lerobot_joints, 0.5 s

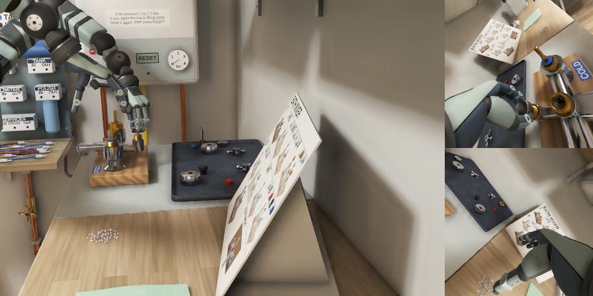R joints 157 51 61 137 73 -9 -7, 402 -210 248, 0 0 -100, 100 0 0, 81, tips 13 -10 103, 18 89 104, 3 90 105, -11 90 102. L joints 142 41 26 118 14 -14 -72, 467 159 122, 0 0 -100, -54 84 0, 24, tips 13 -20 104, 20 -56 105, 6 -58 105, -9 -36 47. Torso joints 767. Base. Camera 499 -1258 433, 14 95 -26, 99 -15 -2
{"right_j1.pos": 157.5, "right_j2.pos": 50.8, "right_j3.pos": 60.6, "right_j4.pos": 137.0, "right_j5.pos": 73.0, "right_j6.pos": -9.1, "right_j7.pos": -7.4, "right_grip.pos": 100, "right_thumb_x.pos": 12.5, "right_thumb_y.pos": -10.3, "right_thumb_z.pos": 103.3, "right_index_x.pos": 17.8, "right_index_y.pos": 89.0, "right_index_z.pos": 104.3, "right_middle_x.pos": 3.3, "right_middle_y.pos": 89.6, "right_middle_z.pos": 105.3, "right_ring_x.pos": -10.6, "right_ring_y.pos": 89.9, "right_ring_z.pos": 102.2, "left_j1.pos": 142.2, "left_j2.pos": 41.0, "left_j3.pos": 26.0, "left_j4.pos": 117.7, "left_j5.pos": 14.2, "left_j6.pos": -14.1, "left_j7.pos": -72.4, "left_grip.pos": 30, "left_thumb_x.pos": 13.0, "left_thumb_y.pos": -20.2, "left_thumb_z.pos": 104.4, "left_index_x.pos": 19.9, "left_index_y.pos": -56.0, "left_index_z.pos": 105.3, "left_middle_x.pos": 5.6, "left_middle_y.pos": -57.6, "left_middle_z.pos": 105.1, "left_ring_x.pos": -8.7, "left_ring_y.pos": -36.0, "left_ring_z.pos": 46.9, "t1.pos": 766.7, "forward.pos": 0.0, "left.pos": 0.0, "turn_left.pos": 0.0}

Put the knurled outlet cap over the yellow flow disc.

{"right_j1.pos": 157.5, "right_j2.pos": 50.9, "right_j3.pos": 60.6, "right_j4.pos": 137.0, "right_j5.pos": 73.0, "right_j6.pos": -9.1, "right_j7.pos": -7.4, "right_grip.pos": 100, "right_thumb_x.pos": 12.5, "right_thumb_y.pos": -10.3, "right_thumb_z.pos": 103.3, "right_index_x.pos": 17.8, "right_index_y.pos": 89.0, "right_index_z.pos": 104.3, "right_middle_x.pos": 3.3, "right_middle_y.pos": 89.6, "right_middle_z.pos": 105.3, "right_ring_x.pos": -10.6, "right_ring_y.pos": 89.9, "right_ring_z.pos": 102.2, "left_j1.pos": 140.3, "left_j2.pos": 40.8, "left_j3.pos": 25.7, "left_j4.pos": 117.7, "left_j5.pos": 13.2, "left_j6.pos": -12.6, "left_j7.pos": -73.2, "left_grip.pos": 12, "left_thumb_x.pos": 14.7, "left_thumb_y.pos": -38.4, "left_thumb_z.pos": 99.3, "left_index_x.pos": 18.9, "left_index_y.pos": -46.8, "left_index_z.pos": 103.2, "left_middle_x.pos": 5.1, "left_middle_y.pos": -48.1, "left_middle_z.pos": 101.9, "left_ring_x.pos": -8.7, "left_ring_y.pos": -36.0, "left_ring_z.pos": 46.8, "t1.pos": 766.7, "forward.pos": 0.0, "left.pos": 0.0, "turn_left.pos": 0.0}
